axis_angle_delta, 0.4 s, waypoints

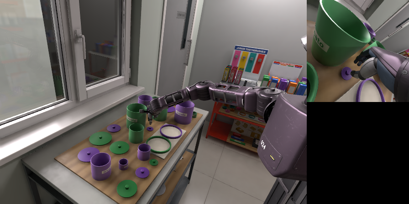R 542 -463 72, 2 -8 -100, 18 -98 8, 22, tips 13 22 104, 20 56 105, 5 57 105, -8 34 55, -18 33 50. Base. Camera 474 487 667, 6 -90 -43, -99 -11 9

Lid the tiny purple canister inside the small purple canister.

position: -0.3 0.2 -3.5; gripper: 2.2; thumb: 0.0 -0.1 -0.1; index: 0.0 -0.1 0.0; middle: 0.0 -0.1 0.0; ring: 0.0 0.0 0.0; little: 0.0 0.0 0.0
